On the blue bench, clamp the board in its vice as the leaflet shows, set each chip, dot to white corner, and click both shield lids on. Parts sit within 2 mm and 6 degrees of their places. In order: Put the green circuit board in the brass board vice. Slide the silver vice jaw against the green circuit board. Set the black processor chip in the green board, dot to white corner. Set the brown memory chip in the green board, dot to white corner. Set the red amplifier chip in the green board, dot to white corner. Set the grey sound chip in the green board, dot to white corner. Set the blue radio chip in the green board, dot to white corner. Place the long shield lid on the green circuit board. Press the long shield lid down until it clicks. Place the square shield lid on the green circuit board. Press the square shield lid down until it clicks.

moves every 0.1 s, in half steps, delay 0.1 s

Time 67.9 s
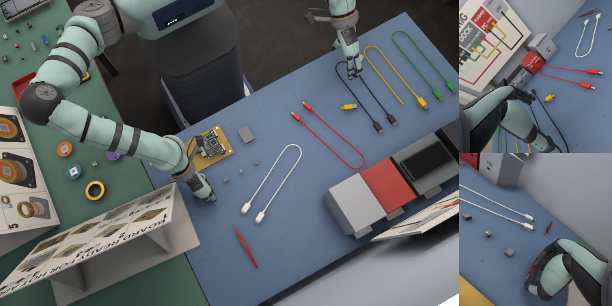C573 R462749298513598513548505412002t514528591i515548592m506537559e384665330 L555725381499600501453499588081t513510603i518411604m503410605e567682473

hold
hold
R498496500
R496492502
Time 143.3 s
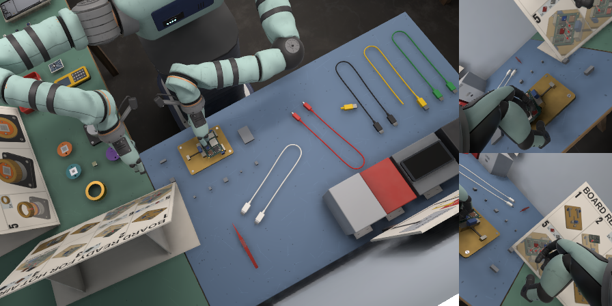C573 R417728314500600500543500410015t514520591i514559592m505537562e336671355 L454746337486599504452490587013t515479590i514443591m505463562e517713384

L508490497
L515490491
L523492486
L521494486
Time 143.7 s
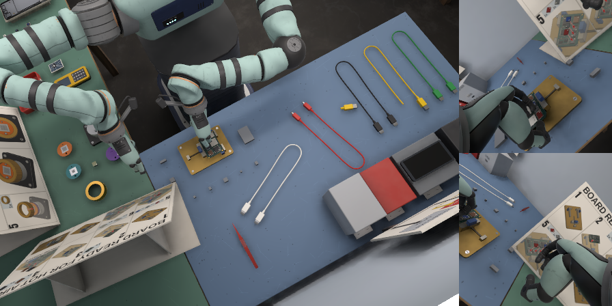C573 R417728314500600500543500410015t514520591i514559592m505537562e336671355 L456744335486599504452489587013t515479590i514443591m505463562e518713384

L517494490
L510496495
hold
hold
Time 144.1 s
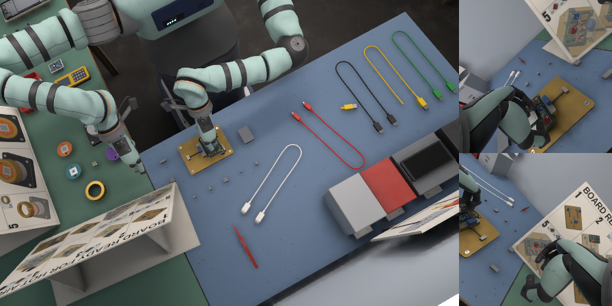C573 R417728314500600500543500410015t514520591i514559592m505537562e336671355 L459744333486599504452489587013t515479590i514443591m505463562e520713385

hold
L500494504
L502492504498500500500t500497500i500502500
L510494503494500499500t500495500i500505500
L520498502490500497500
L524500502487500495500i500505500
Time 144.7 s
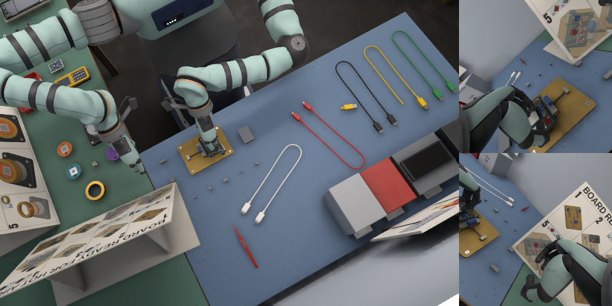C573 R417728314500600500543500410015t514520591i514559592m505537562e336671355 L460743333487599502452491587011t515477590i514444591m505463562e521713385

L522500504487500495500t500498500i501505500e515520513
L514498503492500497500i501505500
L504498504t500498500i501505500
Lt500498500i500505500
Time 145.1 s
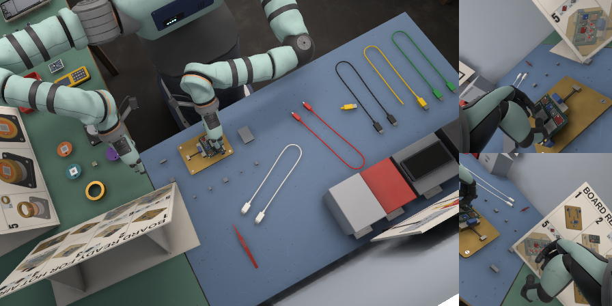C573 R417728314500600500543500410015t514520591i514559592m505537562e336671355 L464744333490599494452500588004t515474590i515450592m505463562e524716388

Lt500497500i500505500
L500496502t500496500i500505500
Lt500496500
Lt500496500
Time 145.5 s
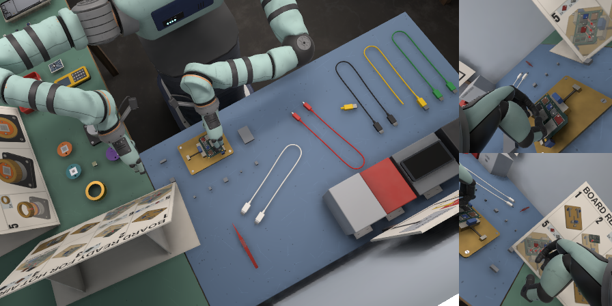C573 R417728314500600500543500410015t514520591i514559592m505537562e336671355 L464744333490599494452500588000t515471591i516456592m505463562e524716388

L500500500t500496500
L500504496t500496500
L500506496t500495500
L500504500t500498498i500503498
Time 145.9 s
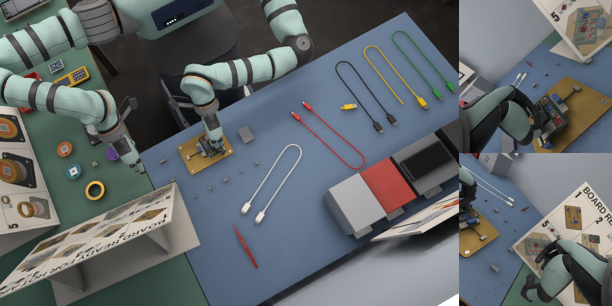C573 R417728314500600500543500410015t514520591i514559592m505537562e336671355 L464745332490599494452500588000t515467591i516457592m505463562e524716388

L500504504t501496497i501505497m500500498
L500504504t501494495i502507495m500500497
L500504504t501494497
L500508502m500500497
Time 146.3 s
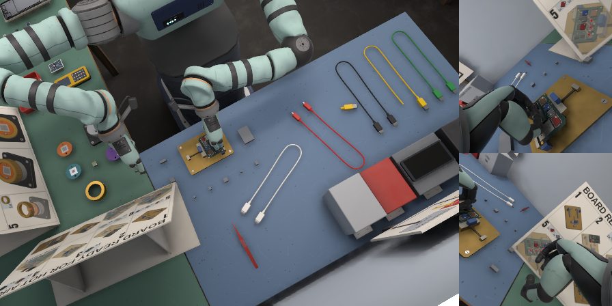C573 R417728314500600500543500410015t514520591i514559592m505537562e336671355 L464746332490599494452500588000t515466590i516457591m505463560e524717388

L500510502
L500496502m500500497
hold
Li501506497m500500497
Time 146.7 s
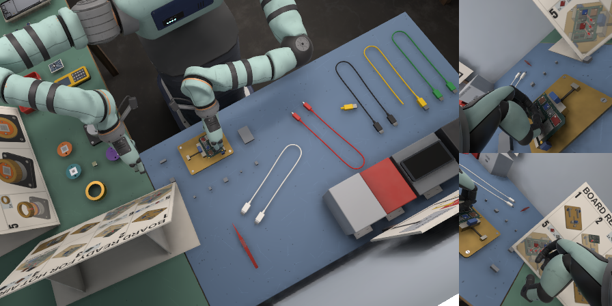C573 R417728314500600500543500410015t514520591i514559592m505537562e336671355 L464746332490599494452500588000t514466590i516458591m505463557e523718388

hold
Lm500500498
Lm500500498
Lm500499498
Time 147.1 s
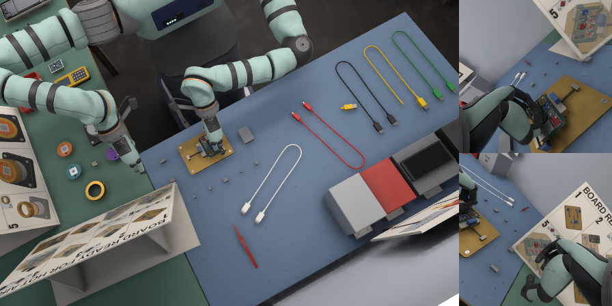C573 R417728314500600500543500410015t514520591i514559592m505537562e336671355 L464746332490599494452500588000t515466590i518458591m505463554e524718388

L502492504
L502486504
L500480504
L500478504
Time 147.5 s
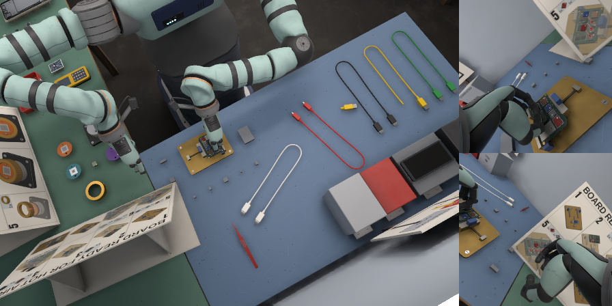C573 R417728314500600500543500410015t514520591i514559592m505537562e336671355 L464745332490599494452500588000t515466590i518458591m505462553e524717388

L500484504
hold
hold
L500486502
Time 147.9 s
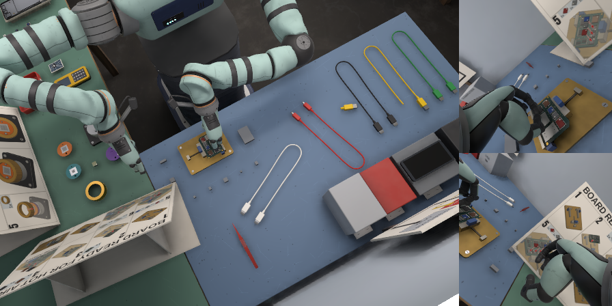C573 R417728314500600500543500410015t514520591i514559592m505537562e336671355 L464743332490599494452500588000t515466590i518458591m505462553e524715387

L502472504t501495497
L509462507500500498500t500501500i499499499m500501502
L517456512502500496500t499513501i497486501m500500505
L532460523505500491500t498521501i497476501m500502507
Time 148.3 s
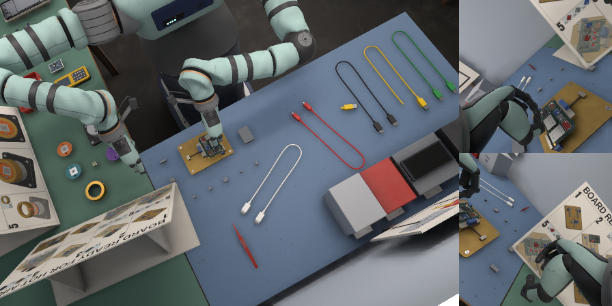C573 R417728314500600500543500410015t514520591i514559592m505537562e336671355 L465737333491599494452501588000t514467590i517457591m505463554e525711387

L545470530509500487500t497520500i496477500m500501507
L541482526507500489500t498513500m500500505
L528492519505500493500t500506499
L515496511
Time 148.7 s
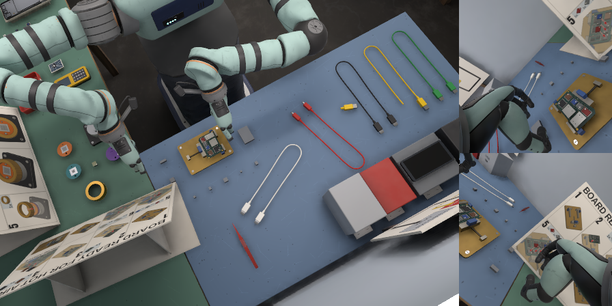C573 R417728314500600500543500410015t514520591i514559592m505537562e336671355 L474732338498600499452500588026t512487591i513434591m505464561e531703388

Lm500500501
hold
L500498504
Le496510498
hold
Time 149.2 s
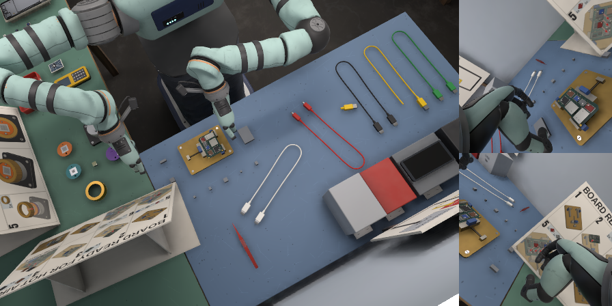C573 R417728314500600500543500410015t514520591i514559592m505537562e336671356 L475732338499600500452500588028t513489590i513433591m505463562e532702389

hold
hold
hold
hold
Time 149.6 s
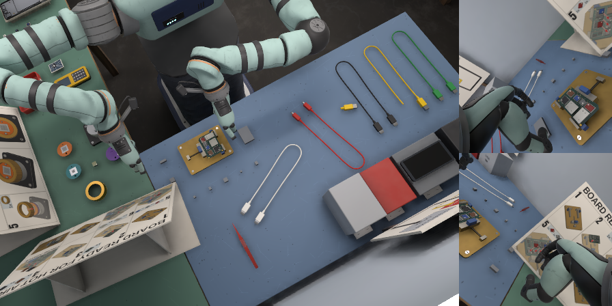C573 R417728314500600500543500410015t514520591i514559592m505537562e336671355 L475732338499600500452500588028t513489590i513433591m505463562e532703389

hold
hold
hold
hold
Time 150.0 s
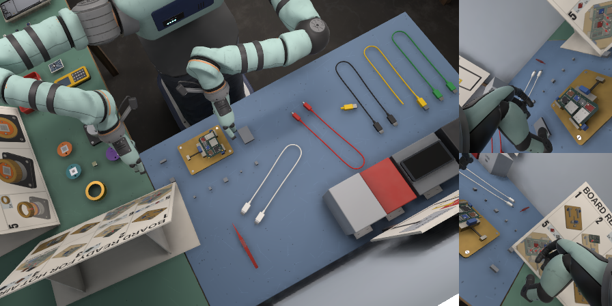C573 R417728314500600500543500410015t514520591i514559592m505537562e336671355 L475732338499600500452500588028t513489590i513433591m505463562e532703389

hold
hold
hold
hold
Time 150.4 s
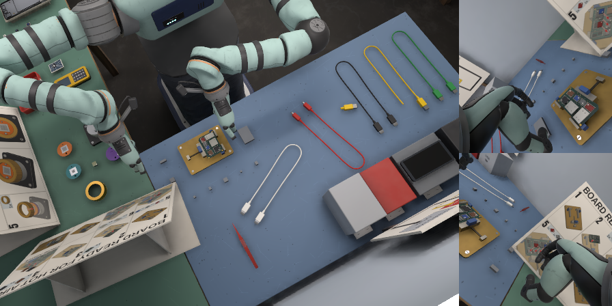C573 R417728314500600500543500410015t514520591i514559592m505537562e336671355 L475732338499600500452500588028t513489590i513433591m505463562e532703389

done
